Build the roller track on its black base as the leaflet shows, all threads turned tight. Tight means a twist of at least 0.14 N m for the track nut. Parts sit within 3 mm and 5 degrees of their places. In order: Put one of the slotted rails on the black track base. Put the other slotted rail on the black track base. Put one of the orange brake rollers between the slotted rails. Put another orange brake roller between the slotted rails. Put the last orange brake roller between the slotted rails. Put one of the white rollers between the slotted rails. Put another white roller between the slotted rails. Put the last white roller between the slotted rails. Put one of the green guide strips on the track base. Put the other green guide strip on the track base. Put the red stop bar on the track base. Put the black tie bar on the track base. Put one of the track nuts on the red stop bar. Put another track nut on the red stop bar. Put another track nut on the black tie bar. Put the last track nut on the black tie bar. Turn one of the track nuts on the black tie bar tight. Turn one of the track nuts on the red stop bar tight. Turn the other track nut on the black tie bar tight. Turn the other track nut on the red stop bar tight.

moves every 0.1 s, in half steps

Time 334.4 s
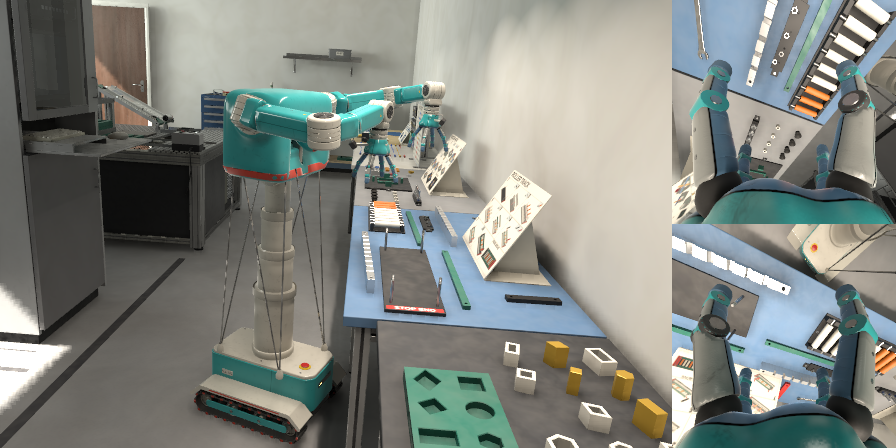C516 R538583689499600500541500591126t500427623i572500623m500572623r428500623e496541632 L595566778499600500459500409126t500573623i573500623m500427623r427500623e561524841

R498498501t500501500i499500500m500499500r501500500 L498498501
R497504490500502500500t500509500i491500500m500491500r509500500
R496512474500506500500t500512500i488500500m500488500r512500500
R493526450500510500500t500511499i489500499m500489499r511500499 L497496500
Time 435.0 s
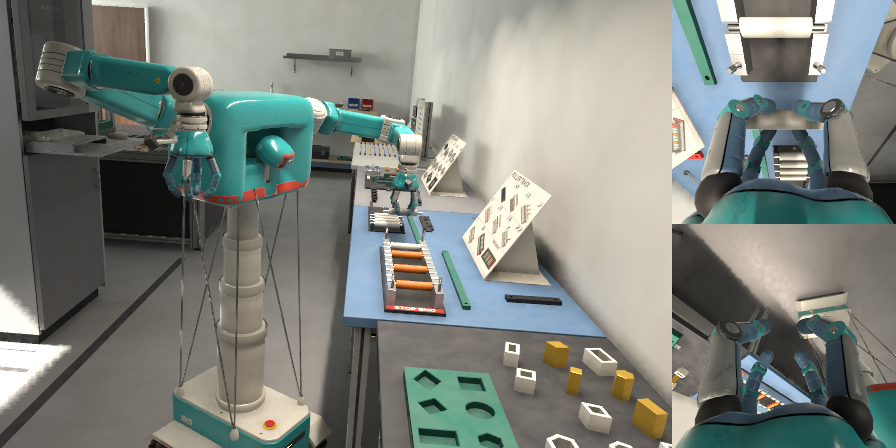C516 R432565521500600500498500600042t500472623i528500623m500527623r472500623e363508539 L562605670500600501426500433029t500521622i521500622m500478622r478500622e555549742

L501498396t500492496i489501495m500512495r511501495
L502504402i488501495m500513495
L501514410t500491497r512501496
L502524434t500490496i487501494m500515494r513501495
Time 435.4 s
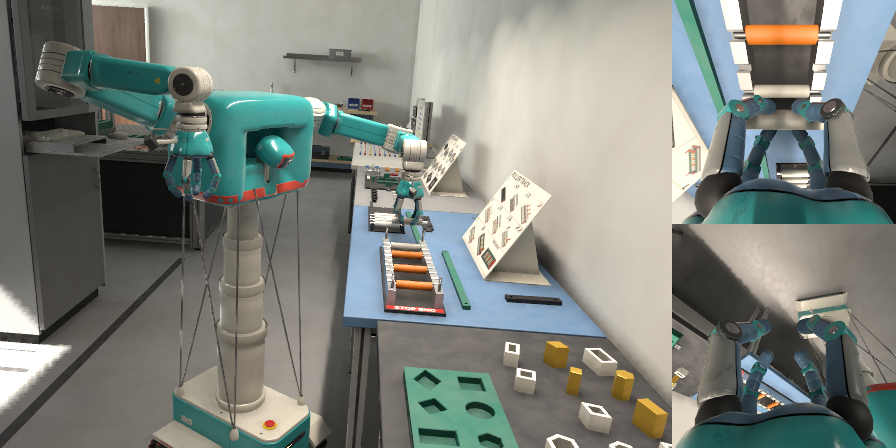C516 R432565520500600500498500600042t500472623i528500623m500527623r472500623e363508539 L563607648499600501426500433029t500521622i521500622m500478622r478500622e558555720

L501532457i486501494m500515493r514501494
L500538476t500491496i487501495m500514494r513501495
L498542484t500492496i488501495m500513494r512501495
L498540494t500492497i489501496m500512495r511501496
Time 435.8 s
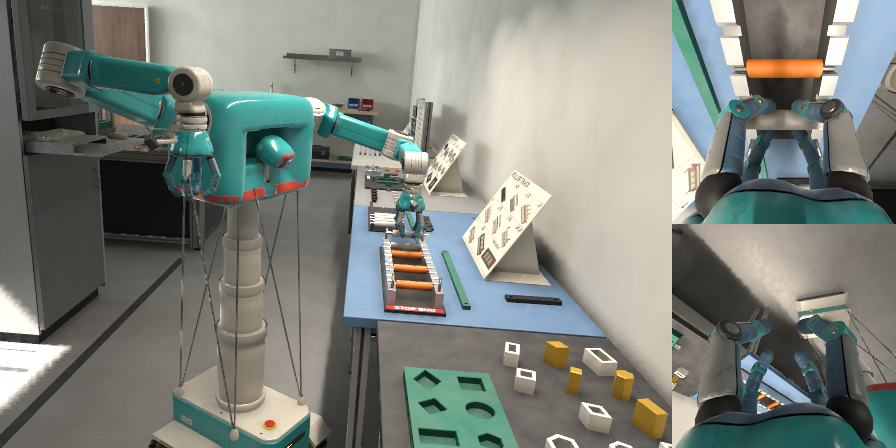C516 R432565521500600500498500600042t500472623i528500623m500527623r472500623e363508539 L563616641499600501426500433028t500521622i521500622m500478622r478500622e557559713

L499534498t500493497i490501496m500511496r510501496
L500518500i490501496r509501496
Li491501496m500510496
Li491501496r509501497
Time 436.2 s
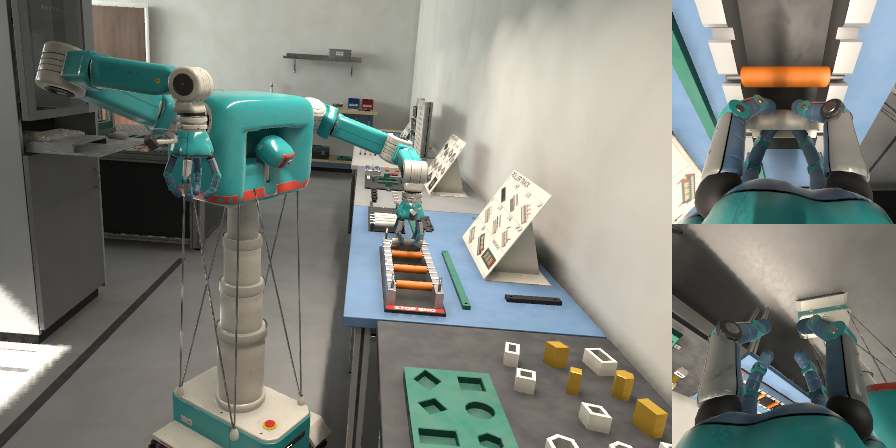C516 R432565521500600500498500600042t500472623i528500623m500527623r472500623e363508539 L563621641499600500426500433029t500521622i521500622m500478623r478500622e556562713

Li491501496r509501497
L498498501
L497506502
L498514504
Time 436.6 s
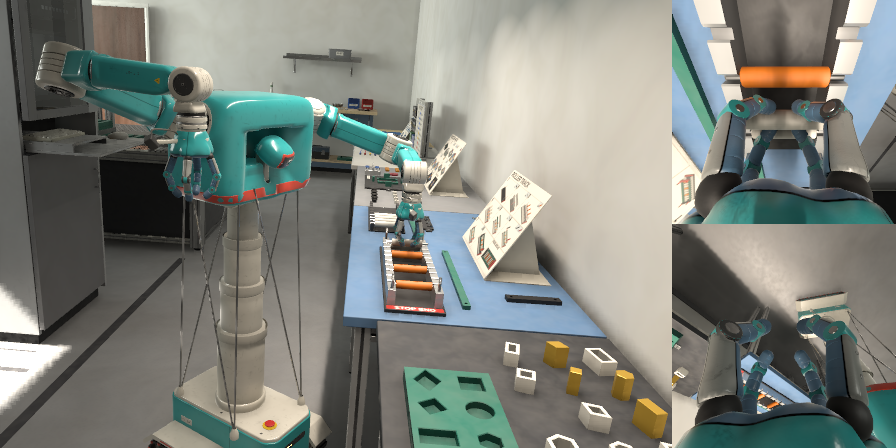C516 R432565521500600500498500600042t500472623i528500623m500527623r472500623e363508539 L563621641499600500426500433029t500521622i521500622m500478623r478500623e556562713

L498518504
L498518501t500494498i491501497m500510496r509501497
L500516500i491501497r509501497
L500514500i492501497r509501497
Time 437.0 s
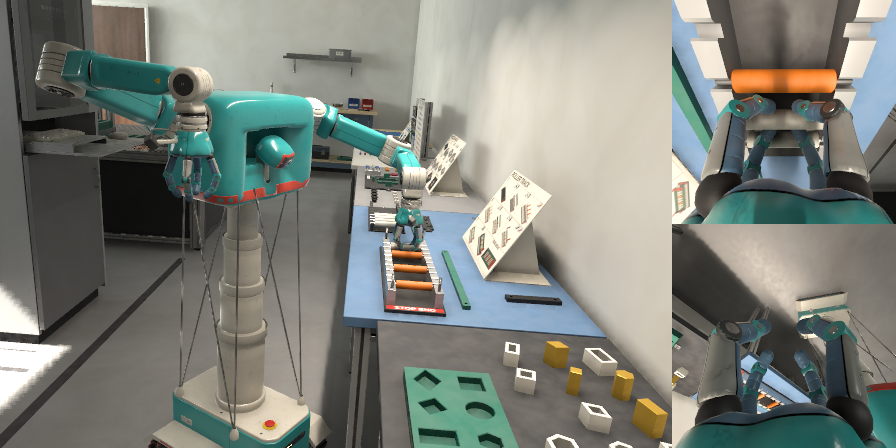C516 R432565521500600500498500600042t500472623i528500623m500527623r472500623e363508539 L563626641499600500426500433029t500521623i521500622m500478623r478500623e556564713

L498508501i492501497m500509496r508501497
Lt500494498i493501497m500508497r507501497
Lt500495498i494501498r506501498
Li494501498m500507498r506501498
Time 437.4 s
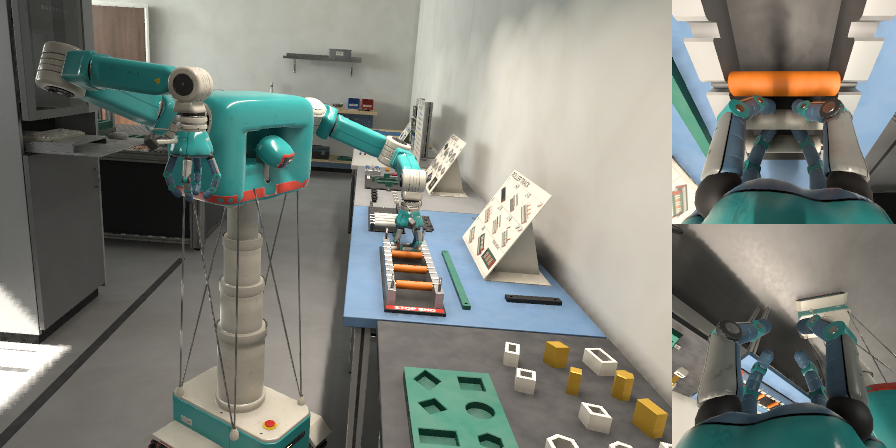C516 R432565521500600500498500600042t500472623i528500623m500527623r472500623e363508539 L563627641499600500426500433029t500521623i521500622m500478623r478500623e555565713

Lt500497498i496501498m500505498r504501498
Lt500499499i498500499m500502499r501500499
Lt500501500i501500500m500499500r499500500
Lt500502500i502500500m500498500r498500500
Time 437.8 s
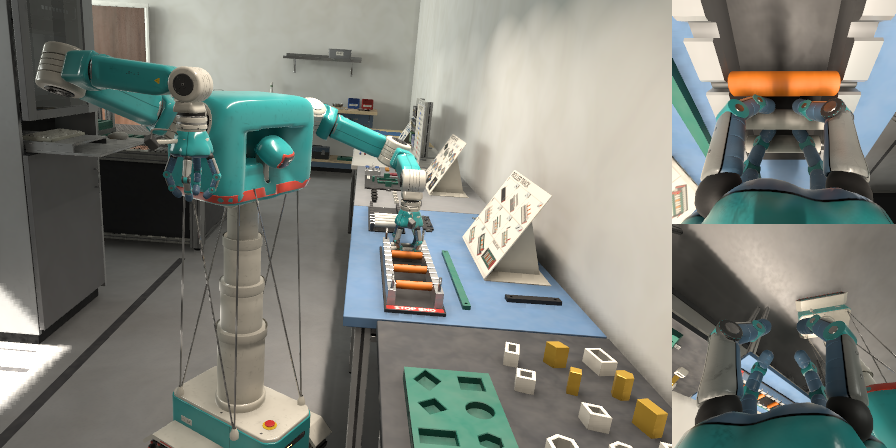C516 R432565521500600500498500600042t500472623i528500623m500527623r472500623e363508539 L563627641499600500426500433031t500522623i522500622m500477623r477500623e555565713

Lt500503500i503500500m500497500r497500500
Lt500504500i504500500m500496500r496500500
hold
Li503500500r497500500
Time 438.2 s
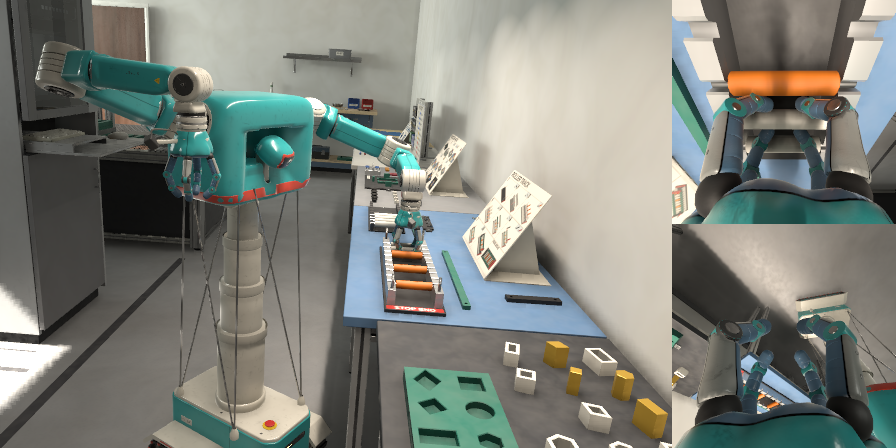C516 R432565521500600500498500600042t500472623i528500623m500527623r472500623e363508539 L563627641499600500426500433038t500526623i525500622m500474623r474500622e555565713

Li503500500
L500494500i503500500r497500500
L501476502501500502500i503500501m500498500
L499454506m500499500r499500501
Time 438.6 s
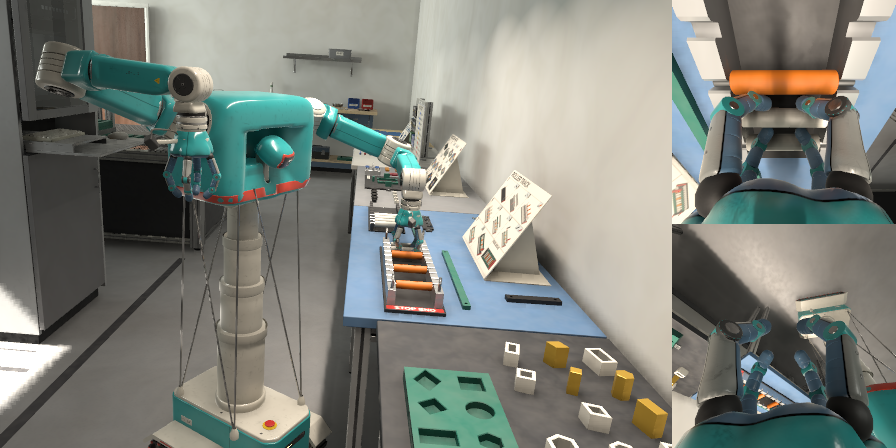C516 R432565521500600500498500600042t500472623i528500623m500527623r472500623e363508539 L563625641499600501426500432040t500527623i527500622m500473623r471500622e556564713

L498438528t500501500r501500500
L497436557r501500500
L495458585r501500500
L494484604
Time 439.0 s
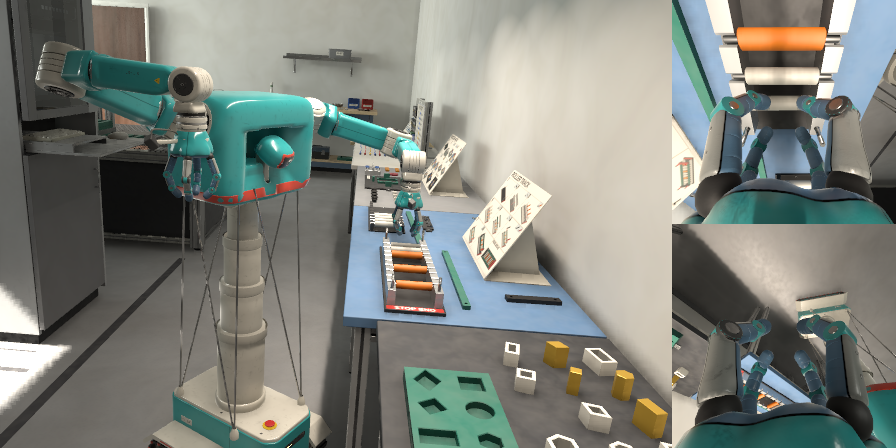C516 R432565520500600500498500600042t500472623i528500623m500527623r472500623e363508539 L562614652499600500426500433042t500527623i528500623m500472623r472500623e557557724

L494500611
L494502611
L494502611
L496502610
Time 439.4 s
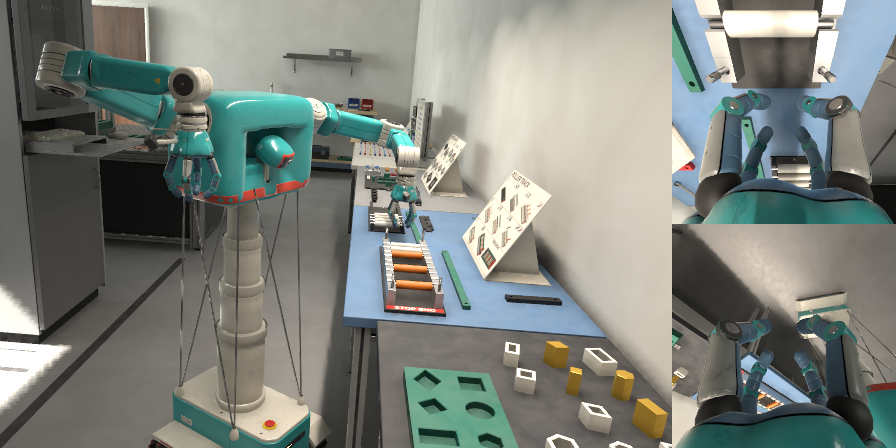C516 R432565521500600500498500600042t500472623i528500623m500527623r472500623e363508539 L561615676499600501426500433042t500527623i528500623m500472623r472500623e552551747

L496502610
L494502611
L497502611
L497502611500498500500
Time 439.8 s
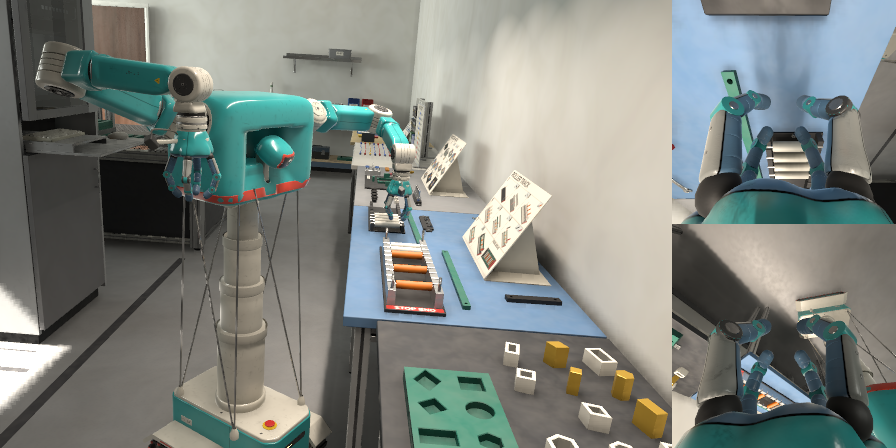C516 R432565521500600500498500600042t500472623i528500623m500527623r472500623e363508539 L561616700499600501426500433042t500527623i528500623m500472623r472500623e541540766

L496502610
L494502611
L496502610
L495502612
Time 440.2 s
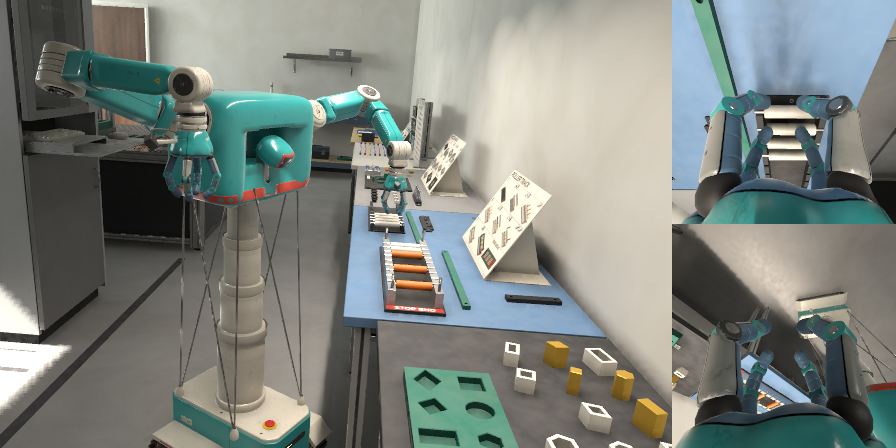C516 R432565521500600500498500600042t500472623i528500623m500527623r472500623e363508539 L560617723499600500427500432042t500527623i528500623m500472623r472500623e529524776

L495502612
L494504611
L496504607
L496504600
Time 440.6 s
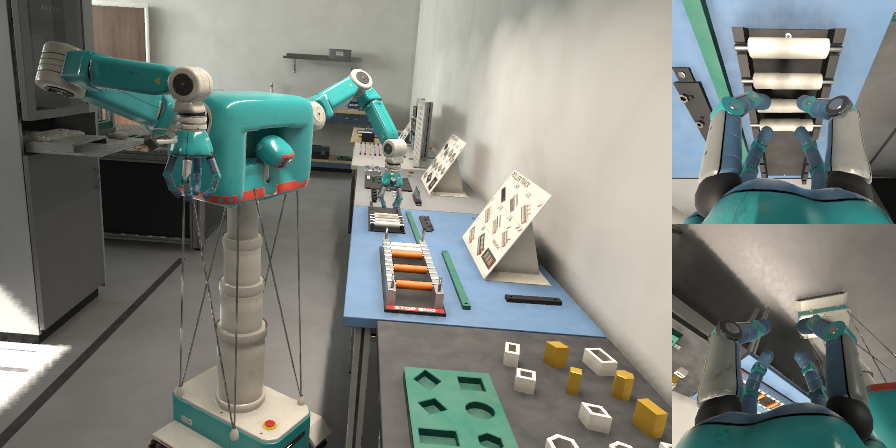C516 R432565521500600500498500600042t500472623i528500623m500527623r472500623e363508539 L559619746499600500427499432042t500527623i528500623m500472623r472500623e521511777

L497510574
L497516544
L499512518
L499504506
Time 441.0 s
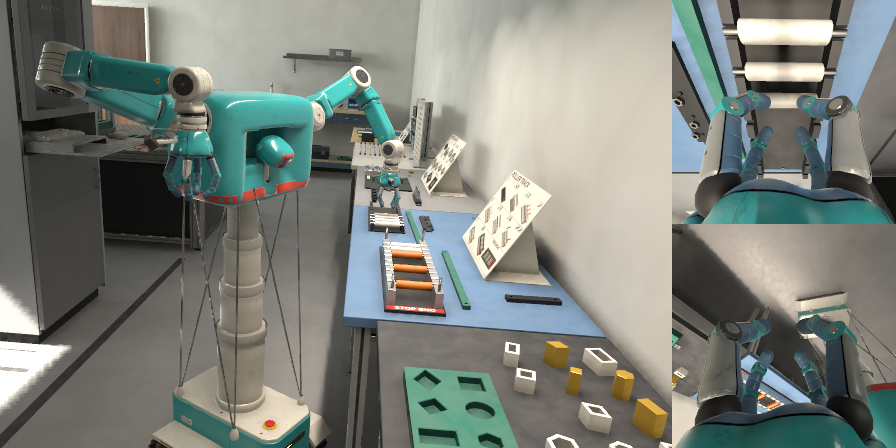C516 R432565521500600500498500600042t500472623i528500623m500527623r472500623e363508539 L559622757498600500427499432042t500527623i528500623m500472623r472500623e520510777

hold
hold
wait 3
L500498497
hold
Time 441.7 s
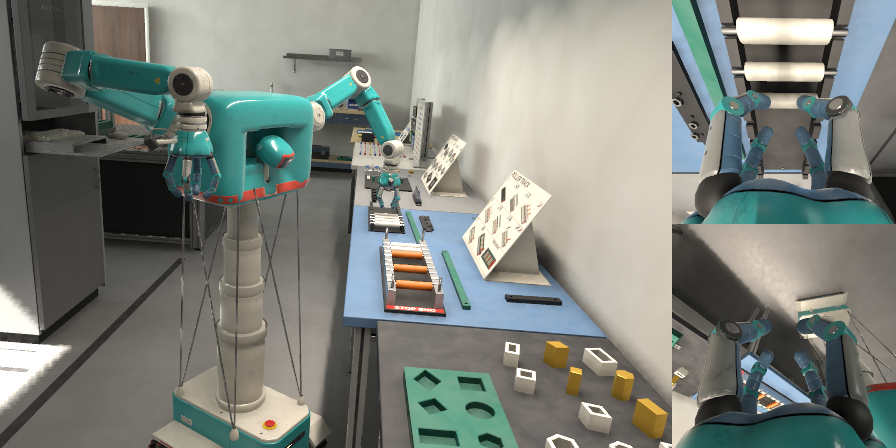C516 R432565521500600500498500600042t500472623i528500623m500527623r472500623e363508539 L558622757498600500427499432042t500527623i528500623m500472623r472500623e520510777

hold
hold
L498510501499502498500
L498524504
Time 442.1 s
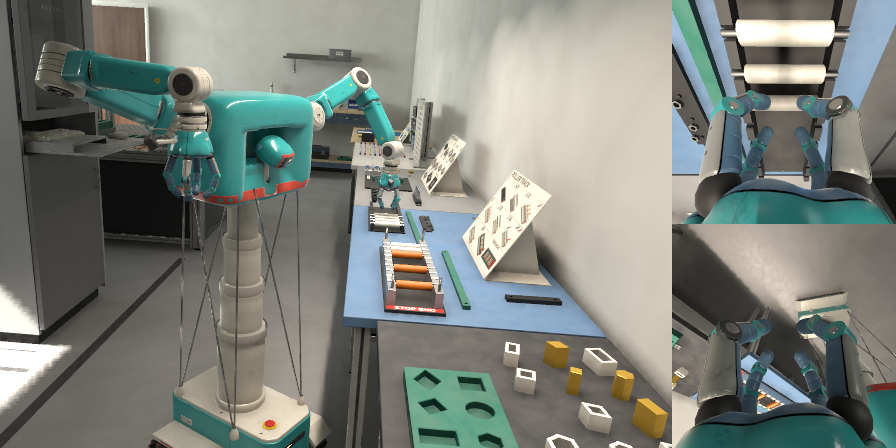C516 R432565521500600500498500600042t500472623i528500623m500527623r472500623e363508539 L558624757499600500426499433042t500527623i528500623m500472623r472500623e521510777

L498532504
L498534504
L498530501
L498524501t500497500i496500500m500504500r503500500
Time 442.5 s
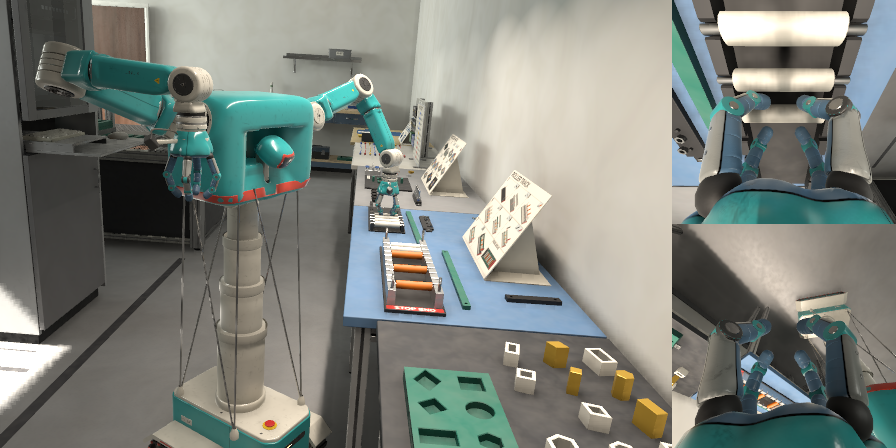C516 R432565521500600500498500600042t500472623i528500623m500527623r472500623e363508539 L558631757499600499426499433042t500527623i528500623m500472623r472500623e523516778

L500514500t500496500i495500500m500505500r504500500
L500508500r504500500
Li498500500m500501500r502500500
Lt500493498i489500496m500511496r510500496
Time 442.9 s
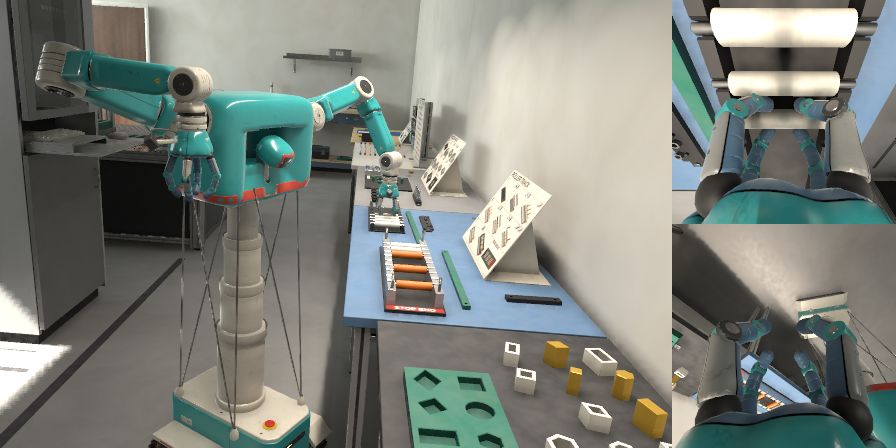C516 R432565521500600500498500600042t500472623i528500623m500527623r472500623e363508539 L558633757499600500426499432034t500524623i524500623m500476623r476500623e524518778

Lt500485493i478500489m500522489r522500489
Lt500480489i471500482m500529482r529500483
Lt500483491i475500486m500525486r524500487
Lt500485493i477500488m500523488r522500489
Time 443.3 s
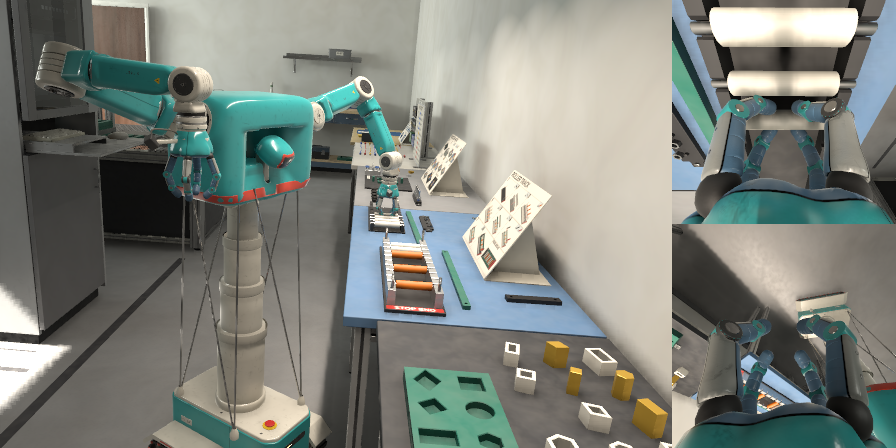C516 R432565521500600500498500600042t500472623i528500623m500527623r472500623e363508539 L558633758499600500426499432027t500521621i521500621m500480621r480500621e524518778

L498494501i478500489m500522489r521500490
L498476501
L500454500t500486493
L502428496i479500490m500521490r520500490
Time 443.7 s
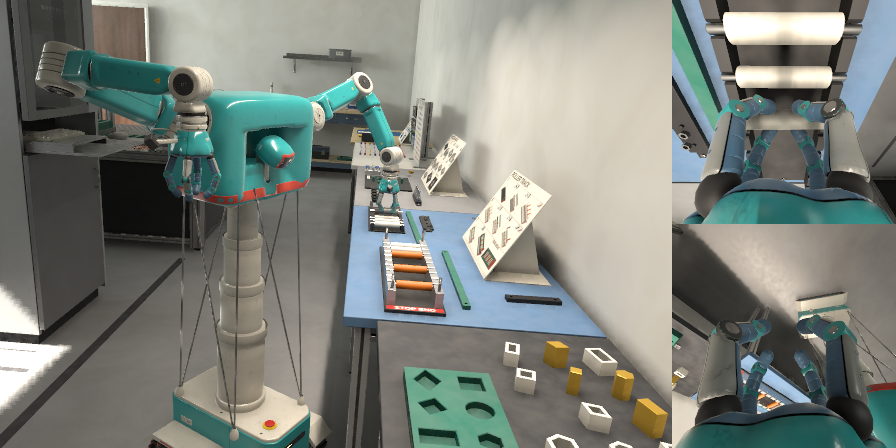C516 R432565521500600500498500600042t500472623i528500623m500527623r472500623e363508539 L558626757499600500426499433027t500521622i521500622m500480622r479500622e522514778

L500410490t500487494i481500490m500519490r519500491
L501406467t500488494r518500491
L502416442i482500491m500518491r517500492
L503444419t500489495
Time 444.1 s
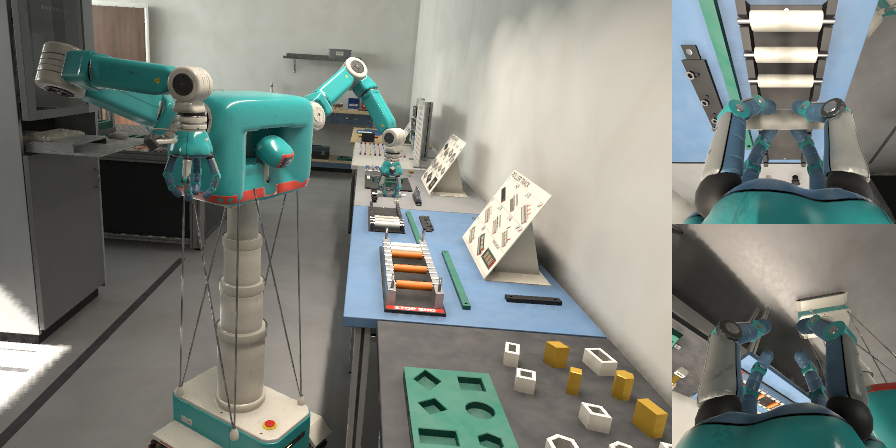C516 R432565521500600500498500600042t500472623i528500623m500527623r472500623e363508539 L559608749499600500426499433028t500521622i521500622m500479622r479500622e516502775

L502470404i483500492m500517492r516500492
L503486396
L504494393500502500500
L501498393
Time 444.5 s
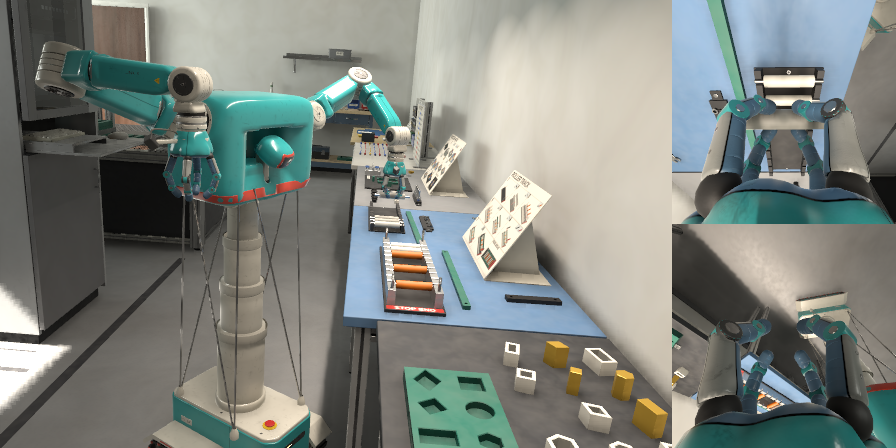C516 R432565521500600500498500600042t500472623i528500623m500527623r472500623e363508539 L559606727499600501425500433028t500521622i521500622m500479622r479500622e522510776

L503498392
L501498393i484500492m500516492r515500493e562594480
L502498394e566588462
L501496393t500490495
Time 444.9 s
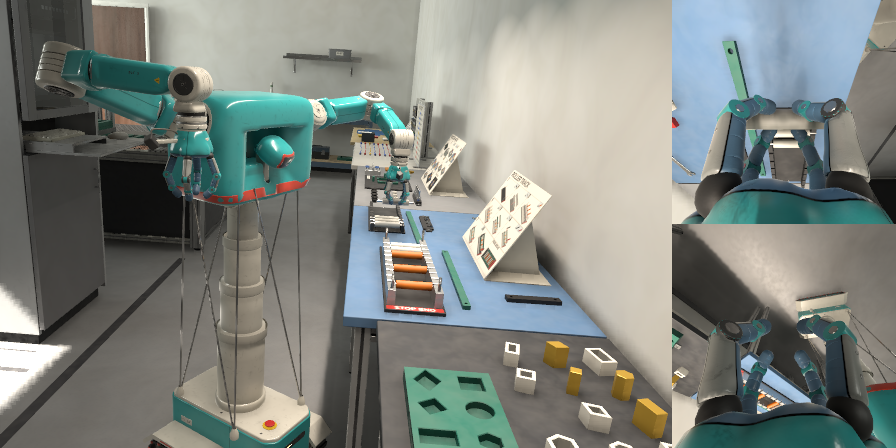C516 R432565521500600500498500600042t500472623i528500623m500527623r472500623e363508539 L560605704500600501425500433028t500521622i521500622m500479622r479500622e535530771

L501498393
L501500393
L501498393
L499498394t500489495i483500492m500517492r516500493
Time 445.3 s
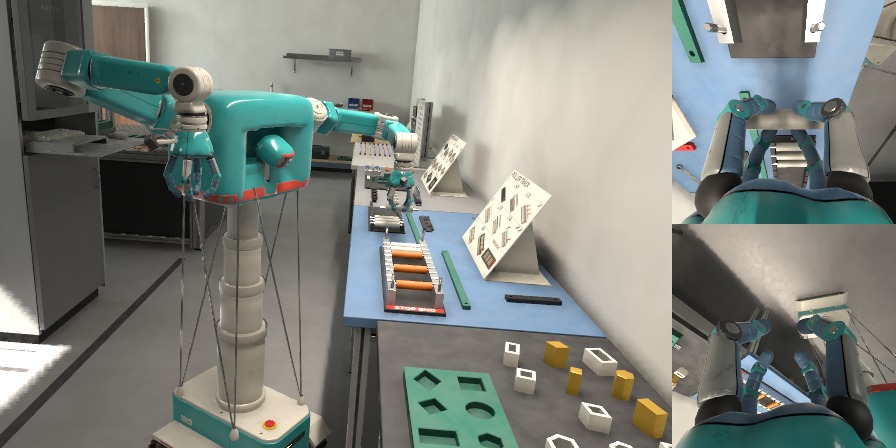C516 R432565521500600500498500600042t500472623i528500623m500527623r472500623e363508539 L560605681500600501426500433028t500521622i521500622m500479622r479500622e549547755

L501498396
L502496394
L502496394
L501498396
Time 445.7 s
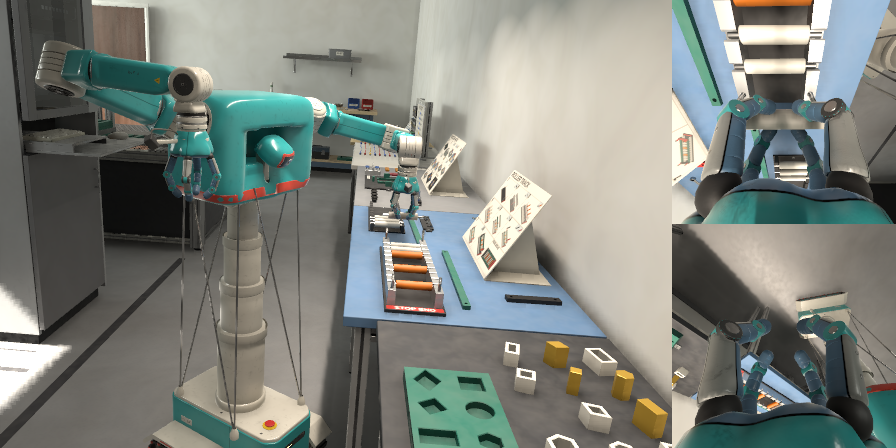C516 R432565521500600500498500600042t500472623i528500623m500527623r472500623e363508539 L561605658500600501426500433028t500521622i521500622m500479622r479500622e556555733

L501496396
L502496394
L503498396
L504506403
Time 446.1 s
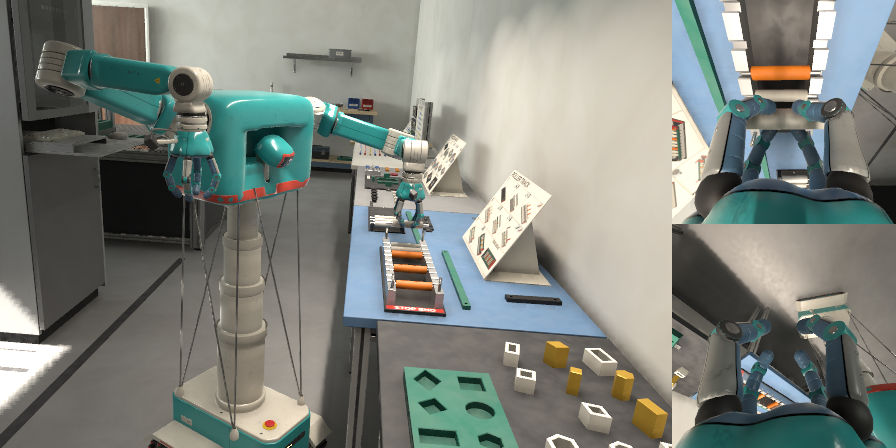C516 R432565520500600500498500600042t500472623i528500623m500527623r472500623e363508539 L561606635499600501426500433028t500521622i521500622m500479622r479500622e558557710

L502514412
L502524434
L499530458
L500538476499502498500
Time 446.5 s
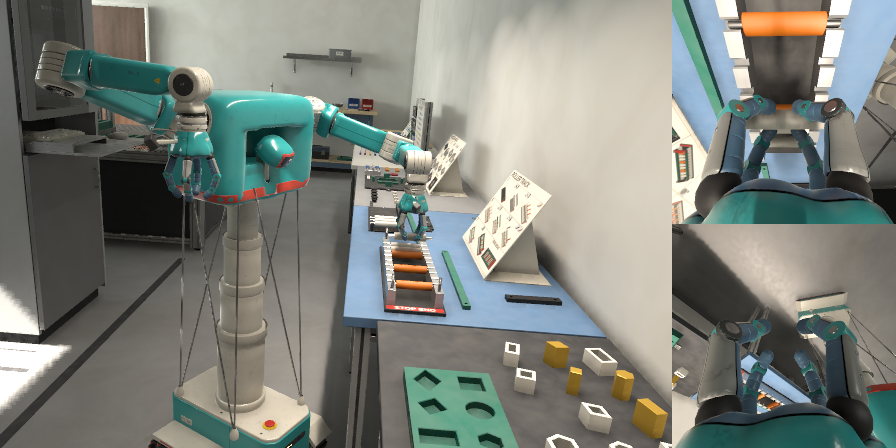C516 R432565520500600500498500600042t500472623i528500623m500527623r472500623e363508539 L562612622499600501425500433028t500521622i521500622m500479622r479500622e555558695

L499540486
L498540494499500498500
L499534498
L500518500
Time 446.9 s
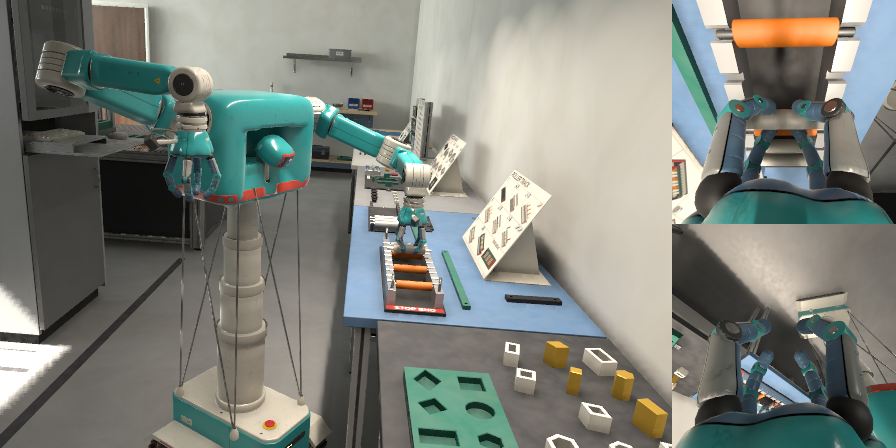C516 R432565521500600500498500600042t500472623i528500623m500527623r472500623e363508539 L562620621500600500425500434028t500521622i521500622m500479622r479500622e553562693

hold
hold
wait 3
L497496502i484501492m501516492r516501492
hold
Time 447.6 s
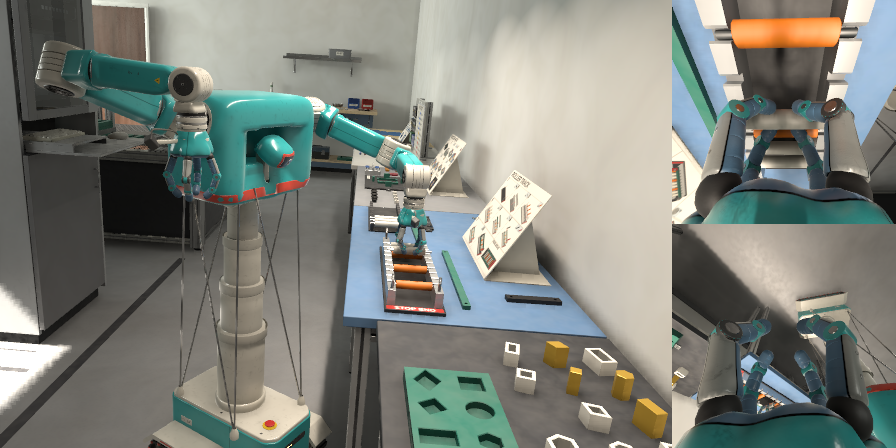C516 R432565520500600500498500600042t500472623i528500623m500527623r472500623e363508539 L562621621500600500425500434028t500521622i521500622m500479622r479500622e553563693

hold
Li483501492m501517492r516501492
hold
L500498503
L500506503
L500516503500498503500i483501492m501517492r516501492
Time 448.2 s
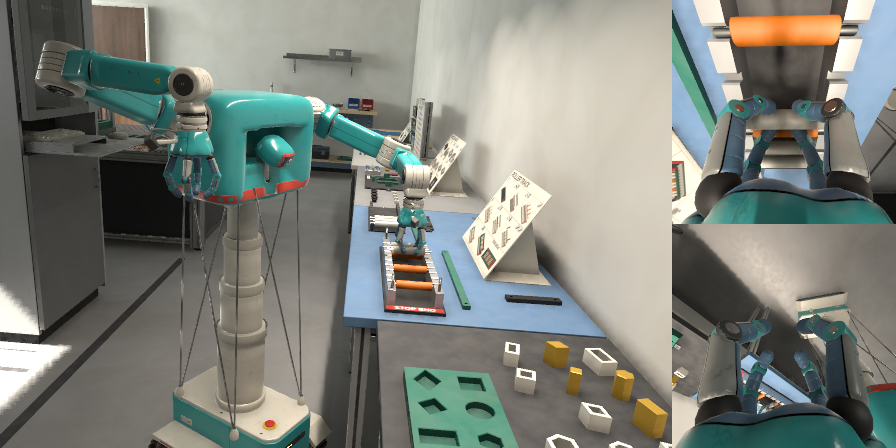C516 R432565521500600500498500600042t500472623i528500623m500527623r472500623e363508539 L562621621500600500425500434028t500521622i521500622m500479622r479500622e553563693

L498520501i483501492m501517492r516501492
L498518501i483501492m501517492r516501492
L498516501i483501492m501517492r516501492
L500516503i483501492m501517492r516501492
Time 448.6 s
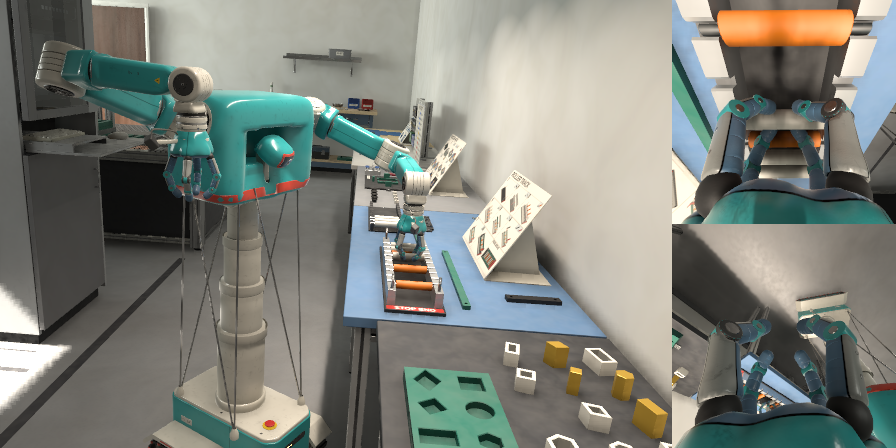C516 R432565521500600500498500600042t500472623i528500623m500527623r472500623e363508539 L562626621499600500426499433028t500521622i521500622m500479622r479500622e552565693

Lt500488494i483501492m501517492r516501492
L498500501i483501492m501517492r516501492
Li483501492m501517492r516501492
Li483501492m501517492r516501492
Lt500491496i487501494m501513494r512501494
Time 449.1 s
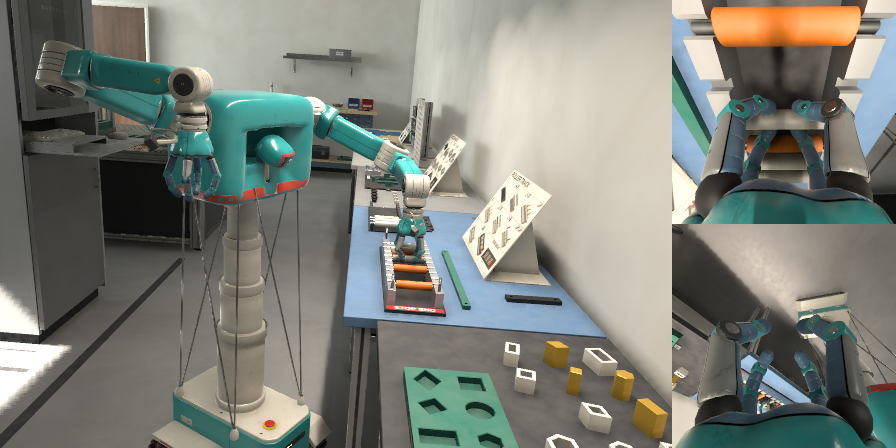C516 R432565520500600500498500600042t500472623i528500623m500527623r472500623e363508539 L562627621499600500426499433028t500521622i521500622m500479622r479500622e551566693

Lt500497499i495500499m500505499r504500499
Lt500501500i501500500m500499500r499500500
Lt500502500i502500500m500498500r498500500
Lt500503500i503500500m500497500r497500500
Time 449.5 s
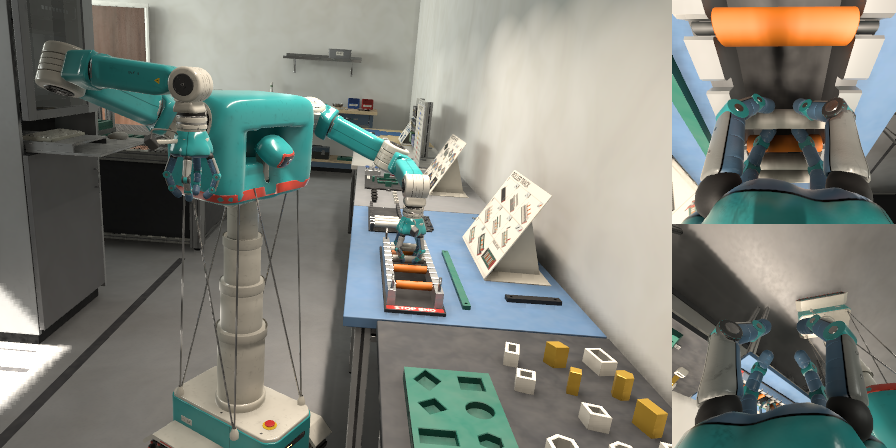C516 R432565521500600500498500600042t500472623i528500623m500527623r472500623e363508539 L561627621499600500426499433032t500523622i523500622m500477622r477500622e551566693

Lr498500500
L500496500m500499500
L500492500
L498476501
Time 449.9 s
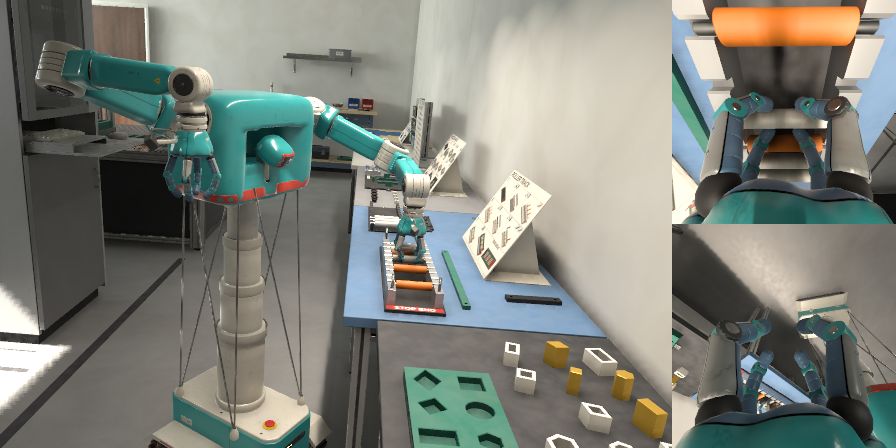C516 R432565521500600500498500600042t500472623i528500623m500527623r472500623e363508539 L562627621499600500426499433036t500525622i525500623m500476622r476500622e552566693

L498454507t500499500
L498436531t500501500i501500500m500498500r498500500
L497434557i502500500m500497500
L497456584t500502501r497500501
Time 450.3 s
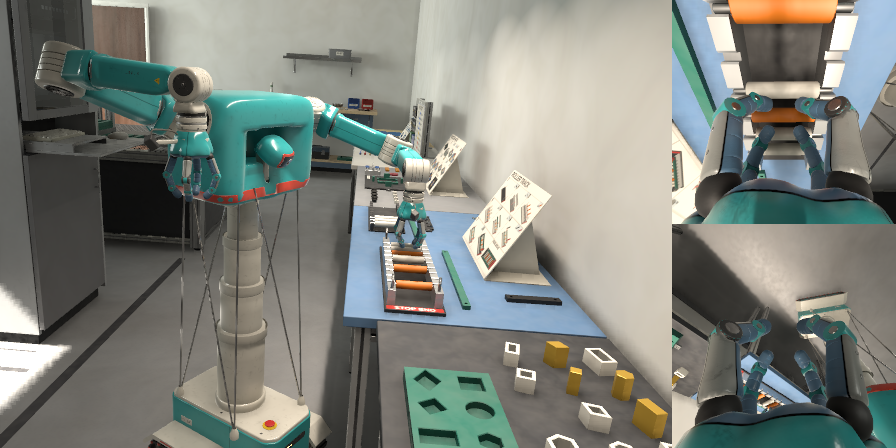C516 R432565520500600500498500600042t500472623i528500623m500527623r472500623e363508539 L561615627499600500426499433037t500526622i526500623m500474622r475500622e555561700

L497482604t500502501i502500501m500498501
L495496612
L495496612e497498611
L497498611
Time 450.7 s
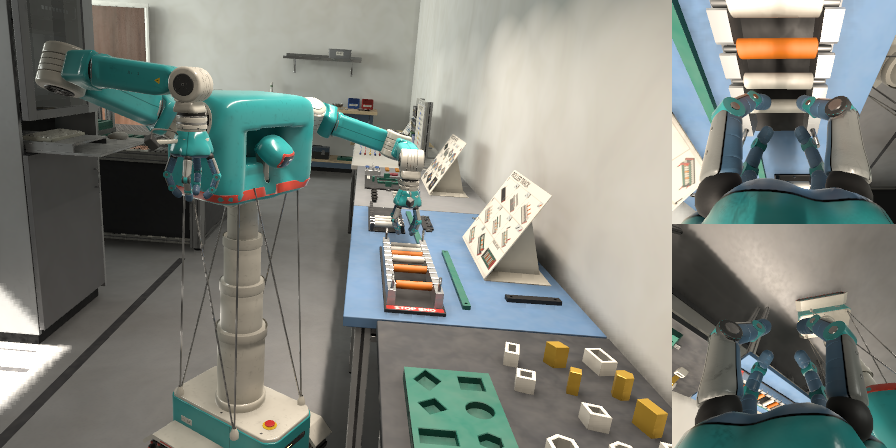C516 R432565521500600500498500600042t500472623i528500623m500527623r472500623e363508539 L561613647500600500426499433041t500527623i528500623m500472623r473500623e557559723

L497498611
L494496611
L493498612
L493498612
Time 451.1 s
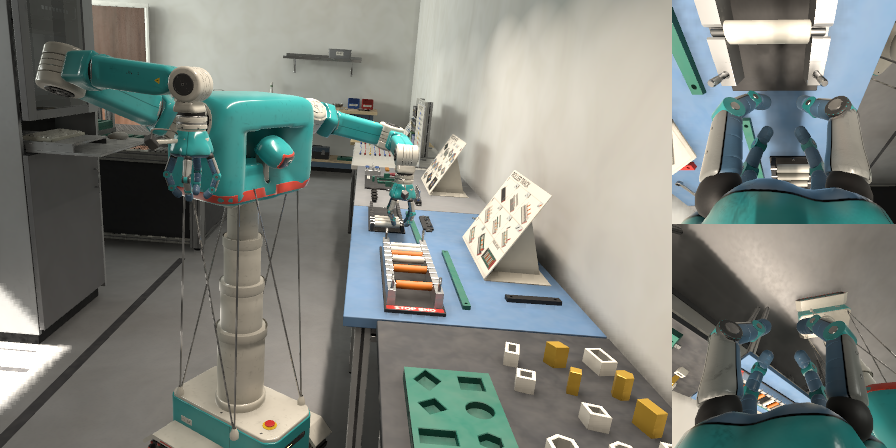C516 R432565521500600500498500600042t500472623i528500623m500527623r472500623e363508539 L560613674500600500426500433041t500527623i528500624m500472623r473500623e552554747

L491498610
L489498610
L487498611
L488498613
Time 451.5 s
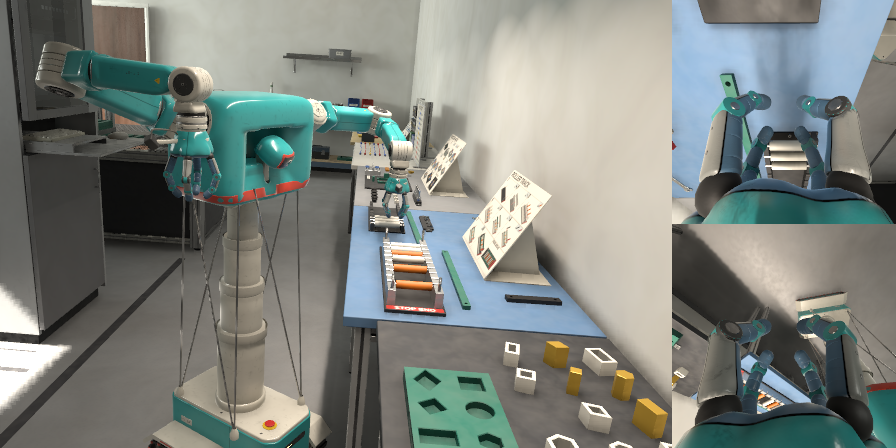C516 R432565521500600500498500600042t500472623i528500623m500527623r472500623e363508539 L558614698500600500426500433041t500527623i528500624m500472623r473500623e541541766

L490498611
L494498611
L500498612
L504498614
